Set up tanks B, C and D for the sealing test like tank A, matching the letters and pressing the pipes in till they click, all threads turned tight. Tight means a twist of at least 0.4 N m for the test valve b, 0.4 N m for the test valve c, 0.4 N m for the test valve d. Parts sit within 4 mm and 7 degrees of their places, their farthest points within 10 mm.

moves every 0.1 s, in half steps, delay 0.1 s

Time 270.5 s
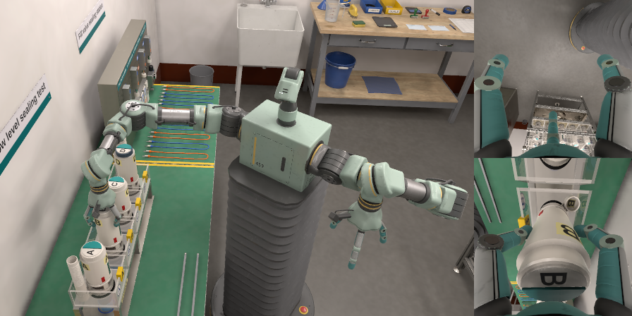C539 R394789514500600500414500551074t500456646i538522646m461525646e414720582 L592731445500600500437500577142t500582647i571459647m429459647e654703461

R501502503500554500500i449473469m549467468
R501502503500542500500
Ri446476468m547465468
hold
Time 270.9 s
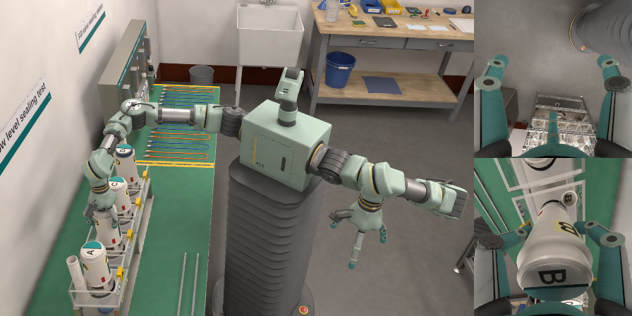C539 R395789514500600500428500569074t500456646i544518646m466528645e415719581 L593731445500600500437500577142t500582647i571459647m429459647e654703461

Ri442480468m543462469
hold
Ri441482468m542461469
hold
Ri441483468m541460469
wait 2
Rt500522495i463488489m526476489
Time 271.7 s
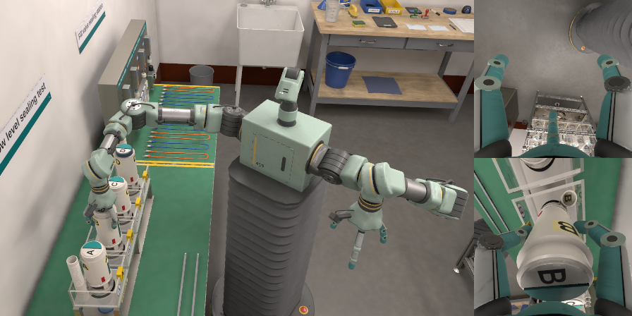C539 R395789514500600500428500570074t500456646i544518646m466528645e415719581 L593731445500600500437500577142t500582647i571459647m429459647e654703461

Rt500501500i500500501m501500500
Rt500499500i501501500m499501500
Rt500498500i502502500m498501500
Rt500497500i502502500m498500500
Rt500492500i505505500m493501501
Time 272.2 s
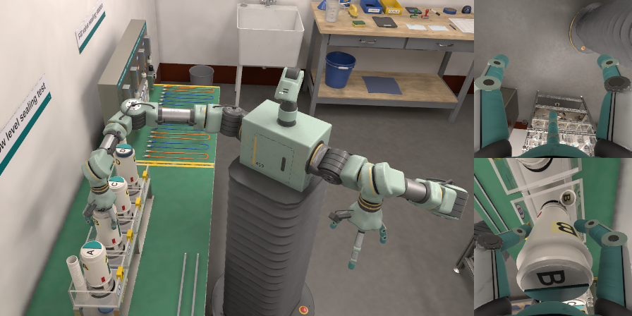C539 R394789514500600500430500572080t500454646i546519646m463530645e415719581 L592731445500600500437500577142t500582647i571459647m429459647e654703461

Rt500492500i502506500m491500501
Rt500495500i500506500m491498501
Rm495497500
Ri499502500m498497500
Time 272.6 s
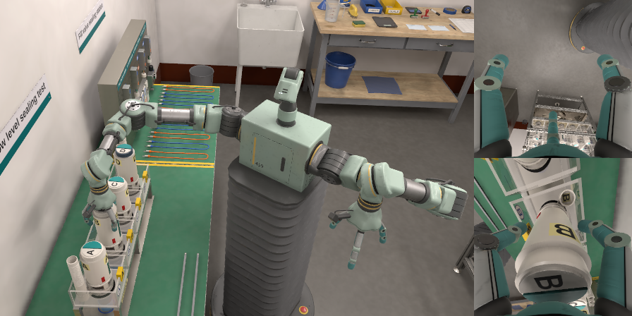C539 R394789514500600500432500573092t500446646i548524646m455530646e415719581 L592731445500600500437500577142t500582647i571459647m429459647e654703461

R501488503
R501470503
R501440503i500501500
R501404503
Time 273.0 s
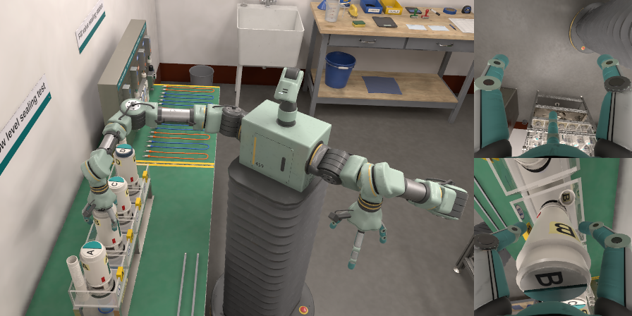C539 R394788514500600500432500573093t500446646i547526646m453527646e415719581 L592731445500600500437500577142t500582647i571459647m429459647e654703461

R495386513
R483382534500504500500
R467404564500508500500t500509500i492496500m508496500
R449432593500512500500t500512500i489494500m511494500
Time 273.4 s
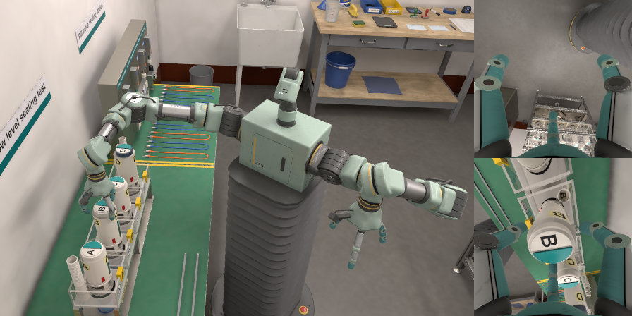C539 R393773516500600500432500573093t500446646i547527646m453527646e415712583 L592731445500600500437500577142t500582647i571459647m429459647e654703461

R439462617500514500500t500512500i489494500m511494500
R436482631500514500500t500511500i490494500m510494500
R440496638500516500500t500510500i491495500m510494500
R443506640500516500500t500512497i485491496m515491496
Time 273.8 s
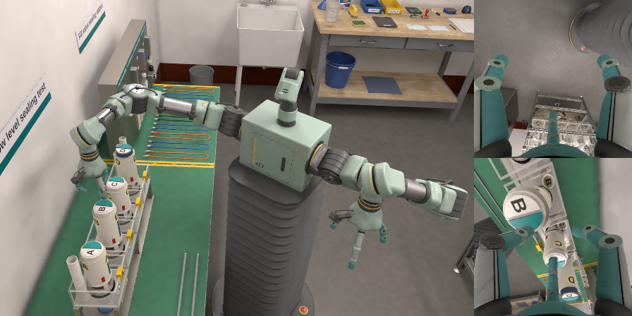C539 R385765531500600500437500578066t500459646i536521646m464521646e416710595 L592731445500600500437500577142t500582647i571459647m429459647e654703461

R448516640500516500500t500501500i498499500m501499500
R455526639501516498500t500506499i492495498m508496498
R460536639502516501500t500521493i475486488m525486488
R467544638502516501500t500503500i495497499m505497499
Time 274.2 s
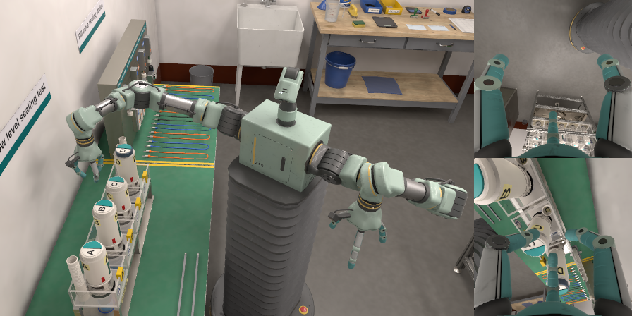C539 R376767552500600500444500583048t500467645i527515645m473516645e417714609 L592731445500600500437500577142t500582647i571459647m429459647e654703461

R471552638502516501500t500493503i509505504m492505504
R478556637500516500500
R484560636500516500500
R490560637500516500500m496502501
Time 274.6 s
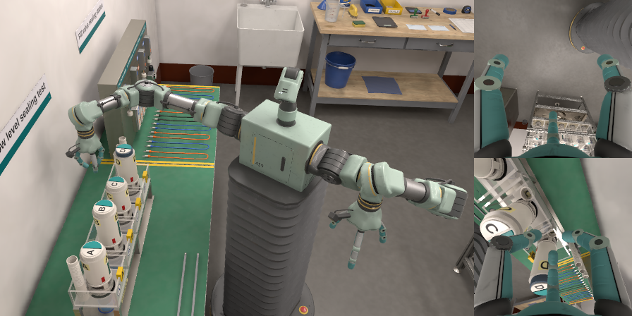C539 R371775573500600500451500587043t500469646i525514646m475515646e421721622 L592731445500600500437500577142t500582647i571459647m429459647e654703461

R495560637500516500500i501501500
R500560635500516500500
R504562635500516500500
R509562635502516501500
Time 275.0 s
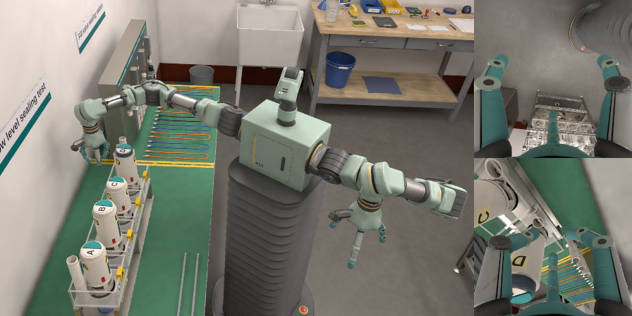C539 R369786596500600500459500591050t500467647i528516647m472516647e428729637 L592731445500600500437500577142t500582647i571459647m429459647e654703461

R512562637502514501500e546536560
R517560637502514501500e547540558
R522560635500514500500e552544556
R528560634500514500500
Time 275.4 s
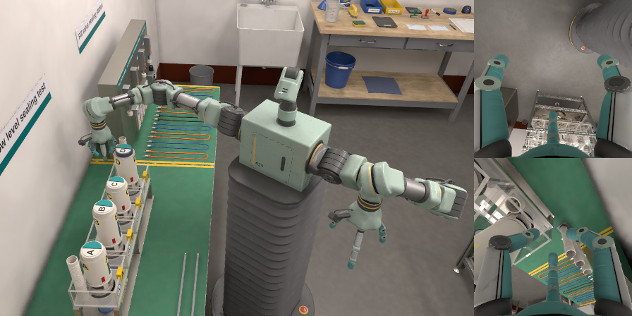C539 R370795614500600500466500594050t500467647i528517647m472516647e433733644 L592731445500600500437500577142t500582647i571459647m429459647e654703461

R528554620500514500500
R527544600500512500500
R521530572
R516518547
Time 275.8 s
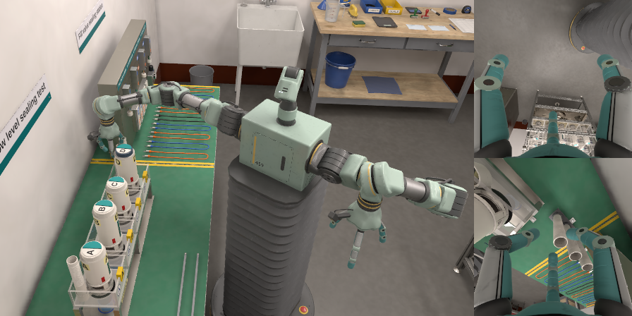C539 R373804633500600500473500596050t500467647i528517647m472516647e441738652 L592731445500600500437500577142t500582647i571459647m429459647e654702461

R509508525
hold
R504500505500502500500
hold
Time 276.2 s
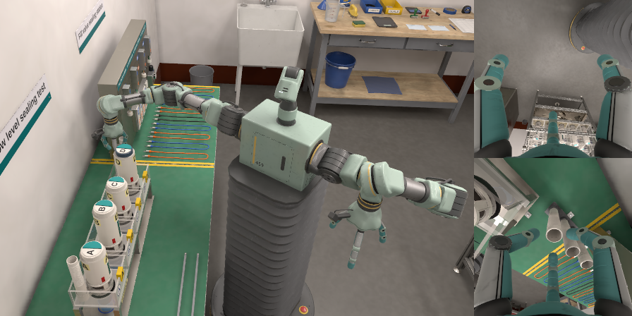C539 R375806639500600500474500597050t500467647i528517647m472516647e443740654 L592731445500600500437500577142t500582647i571459647m429459647e654702461

hold
R504496502
hold
hold
hold
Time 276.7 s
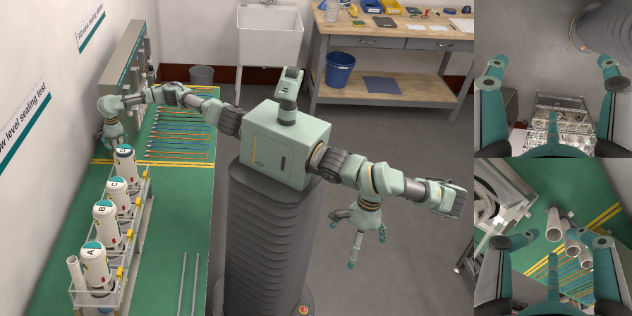C539 R375806639500600500475500597050t500467647i528517647m472516647e443740654 L592731445500600500437500577142t500582647i571459647m429459647e654702461

hold
hold
hold
R503496499
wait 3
R501516503
R498536504501500503500
R500556504e495516493
R499564502
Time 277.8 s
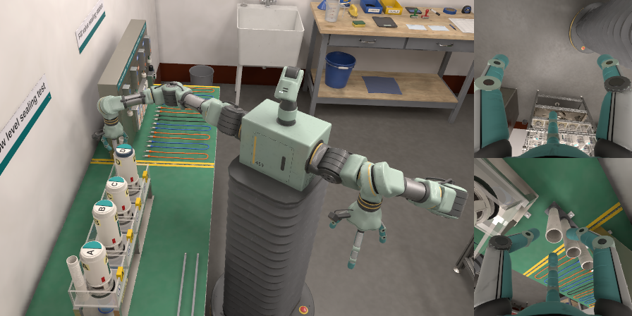C539 R375808639500600500475500597050t500467647i528517647m472516647e443740654 L592731445500600500437500577142t500582647i571459647m429459647e654702461

R502560501
R502552501
R502536501
R502522501
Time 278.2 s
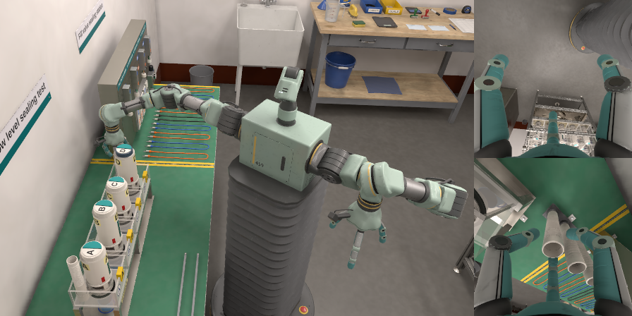C539 R374818639500600500475500597050t500467647i528517647m472516647e442742652 L592731445500600500437500577142t500582647i571459647m429459647e654702461

hold
hold
hold
Rt500505500i496498500m504498500
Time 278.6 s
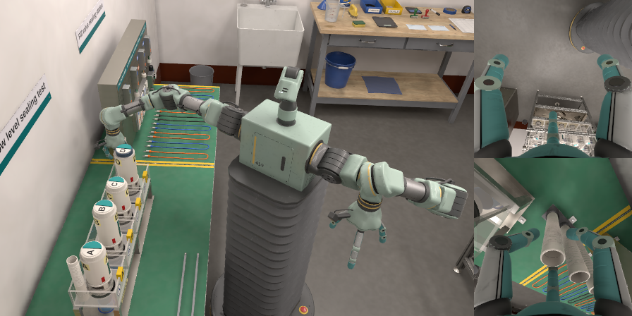C539 R374821639499600500475500597050t500467647i528517647m472516647e441742652 L592731445500600500437500577142t500582647i571459647m429459647e654702461

Rt500513500i489494500m511494500
Rt500513500i489494500m511494500
Rt500506498i493496497m507495497
Rt500521489i474485484m526484484
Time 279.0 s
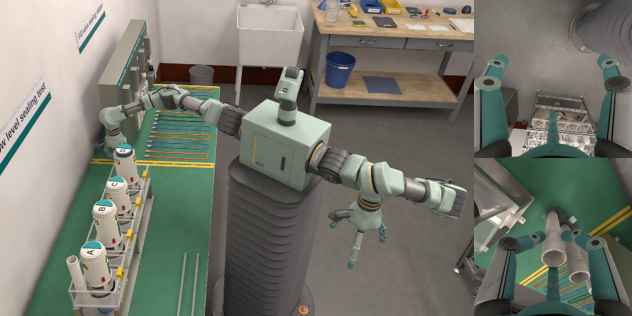C539 R374821639499600500475500597030t500478647i520512647m480512647e441742652 L592731445500600500437500577142t500582647i571459647m429459647e654702461

Rt500535476i459476464m541476463
Rt500542468i454473452m547473451
Rt500541468i454473450m547473449
Rt500541468m547473449
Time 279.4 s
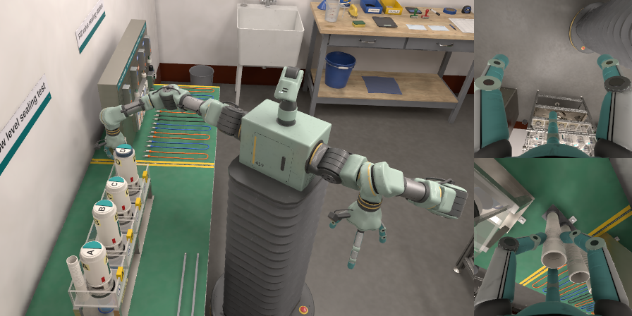C539 R374821639499600500475500597025t500480645i518511645m482511645e441742652 L592731445500600500437500577142t500582647i571459647m429459647e654702461

Ri454473449
Rm547473448
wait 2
R502482501
R503462499
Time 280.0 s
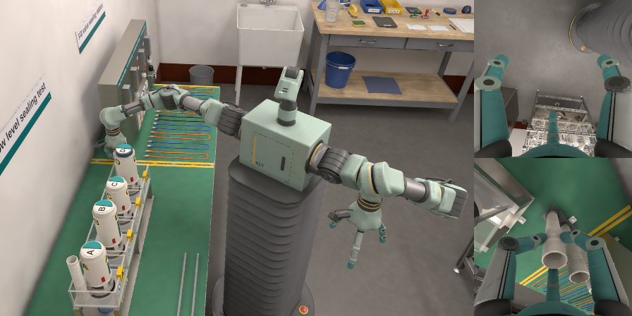C539 R374821639500600500475500597025t500481645i518511645m482511645e441742652 L592731445500600500437500577142t500582647i571459647m429459647e654702461

R499426493500498500500
R496392482500494500500e503484506
R487368469500490500500e493478496
R482356457500486500500
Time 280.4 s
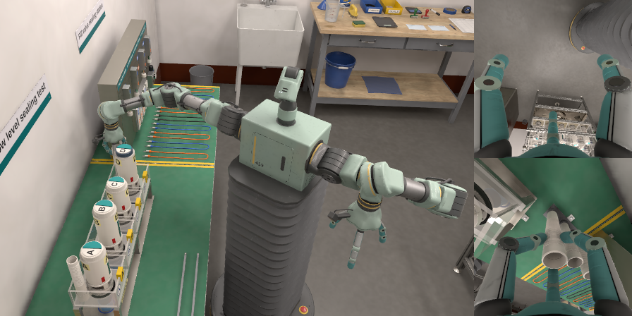C539 R374811638500600500474500597025t500481645i518511645m482511645e442741653 L592731445500600500437500577142t500582647i571459647m429459647e654702461

R477354445500484500500
R475356435500480500500
R474362424500476500500
R474372412500472500500
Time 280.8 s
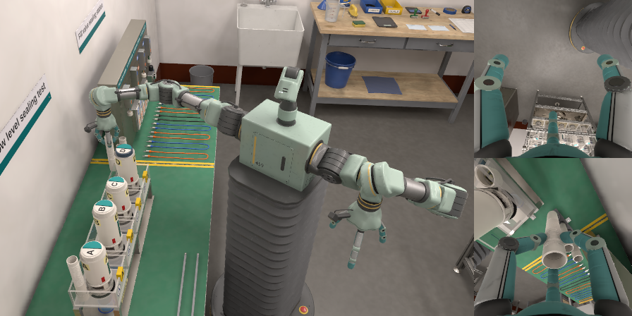C539 R369786628499600500464500593025t500481644i518511645m482511645e437734648 L592731445500600500437500577142t500582647i571459647m429459647e654702461

R472390393501468498500
R473410378501464498500
R477432362501458498500
R481450353500456500500
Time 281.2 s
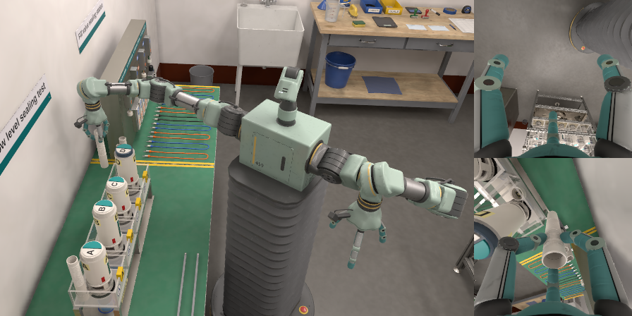C539 R365771611500600500448500585025t500481644i518511645m482511645e428727637 L592731445500600500437500577142t500582647i571459647m429459647e654702461

R491462347500454500500
R499470344500452500500
R511476344500452500500e464466414
R520478344499452502500
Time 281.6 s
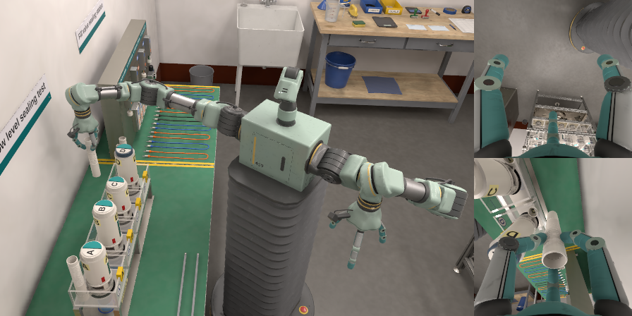C539 R363767590500600501430500572025t500481644i518511645m482511645e423723628 L592731445500600500437500577142t500582647i571459647m429459647e654702461

R531480345499452502500
R541480348499452502500
R550482350500452500500
R559484355500454500500
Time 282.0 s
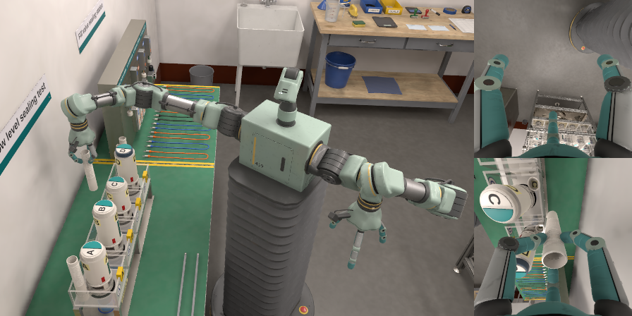C539 R368764566499600500415499552025t500481644i518511645m482511645e419719616 L592731445500600500437500577142t500582647i571459647m429459647e654703461

R565486365498458499500
R571492381498462499500t500540470i453474449
R560508423498472499500
R545522465
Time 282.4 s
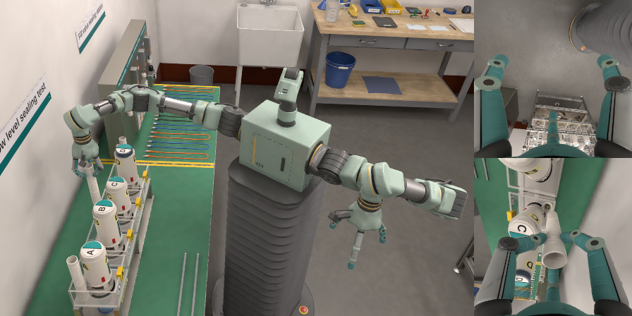C539 R378763544499600500405499530025t500481645i518511645m482511645e416716603 L592731445500600500437500577142t500582647i571459647m429459647e654703461

R527526496
R514520507
R507512508
hold
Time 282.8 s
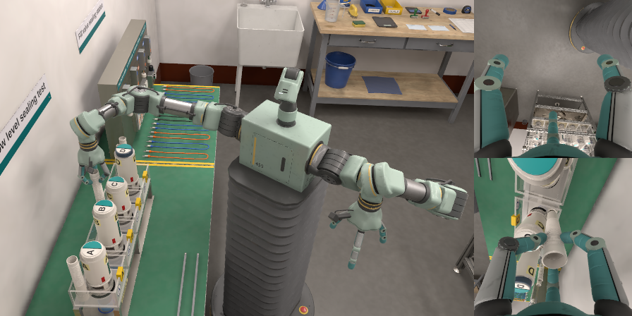C539 R382767543500600500404500527025t500481645i518511645m482511645e416717604 L592731445500600500437500577142t500582647i571459647m429459647e654703461

R504500502
hold
hold
hold
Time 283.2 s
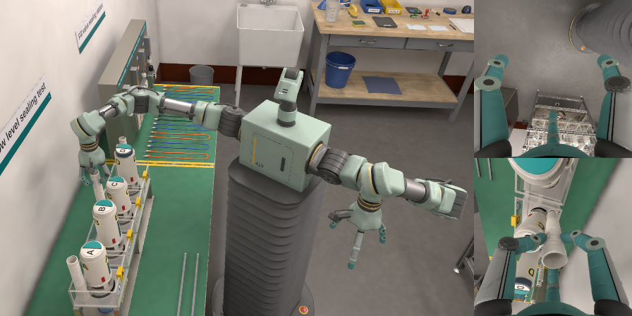C539 R382767543500600500404500527025t500481645i518511645m482511645e416718605 L592731445500600500437500577142t500582647i571459647m429459647e654703461

hold
hold
hold
R501498503
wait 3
R506504505501500503500
R511512510502500505500
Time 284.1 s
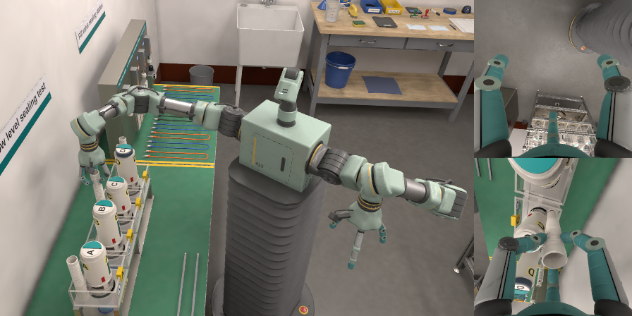C539 R382767543500600500404500527025t500481645i518511645m482511645e416718605 L592731445500600500437500577142t500582647i571459647m429459647e654703461

R511524510
R508536506
R503544506
R499548506
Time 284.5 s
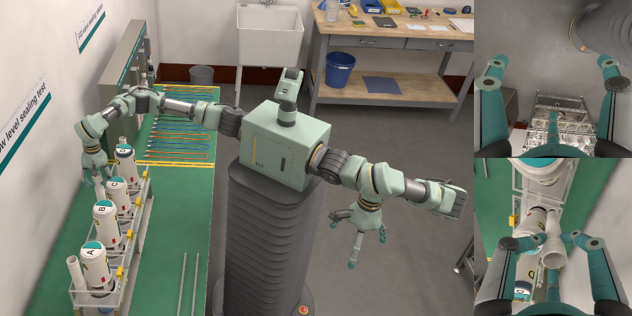C539 R383772545497600501404497527025t500481645i518511645m482511645e416719607 L592731445500600500437500577142t500582647i571459647m429459647e654703461

R495546509
R495544509
R498536508m547474447
R500528504
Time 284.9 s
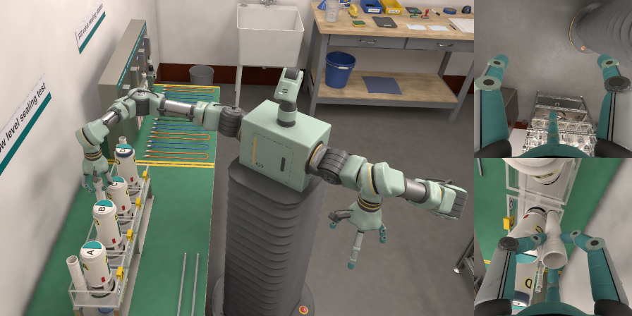C539 R382780546497600501404497527025t500481645i518511645m482511645e416723608 L592731445500600500437500577142t500582647i571459647m429459647e654703461

R504522502
R505518498
R506516497
R508516493
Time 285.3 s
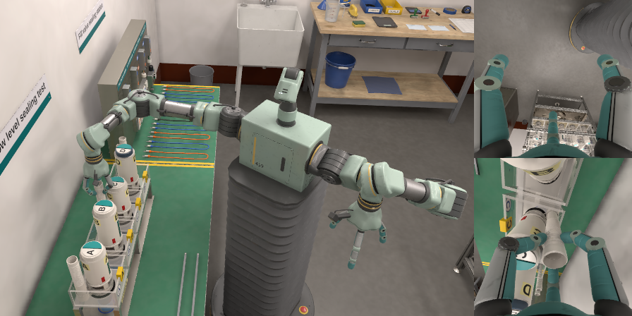C539 R382783545497600501404497527025t500481644i518511645m482511645e416724608 L592731445500600500437500577142t500582647i571459647m429459647e654703461

R506516492501500498500
R502518492502500496500
R497518494505500496500
R495520493505500494500
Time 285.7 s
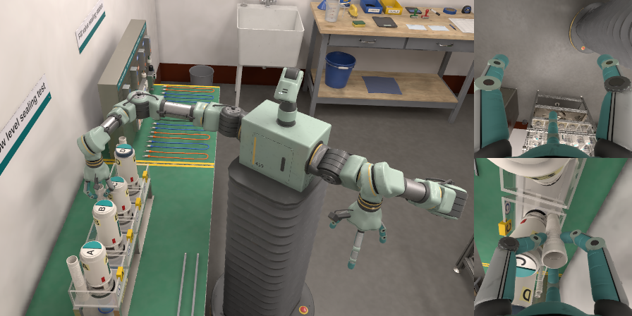C539 R382786544498600501404498527025t500481644i519511645m482511645e416725607 L592731445500600500437500577142t500582647i571459647m429459647e654703461

R494522495505500494500
R496526495505500494500
R496530500
R496534503t500540468i453473449m546472450
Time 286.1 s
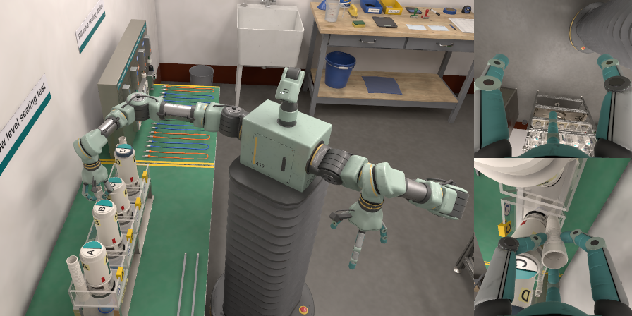C539 R382787542500600504404499527025t500481644i519511645m483512644e415725603 L593731445500600500437500577142t500582647i571459647m429459647e654703461

R497534505
R499532506502500496500
hold
R503528508
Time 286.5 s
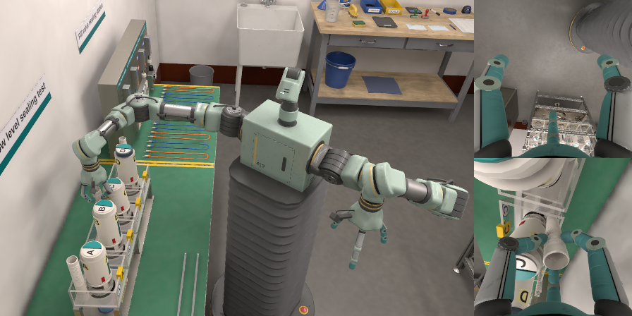C539 R381787542500600504404499527025t500482643i519511645m483513644e415725601 L593731445500600500437500577142t500582647i571459647m429459647e654703461

R507518513501500498500
R511506514497500501500
R515498519495500504500
R516490522493500505500
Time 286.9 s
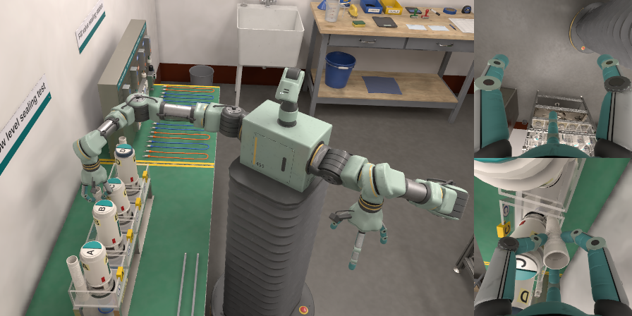C539 R381787542500600503404499527025t500482643i520511645m483513644e415725602 L593731444500600500437500577142t500582647i571459647m429459647e654703461

R513484518
R510482512
R506482505
hold
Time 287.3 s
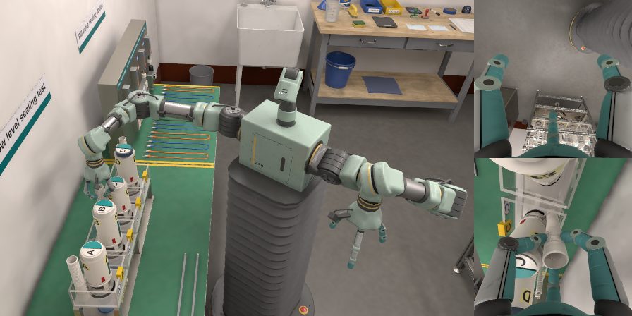C539 R383786545498600500404498527025t500482644i520511645m483512645e416725607 L592731445500600500437500577142t500582647i571459647m429459647e654703461

hold
hold
hold
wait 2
R502498501
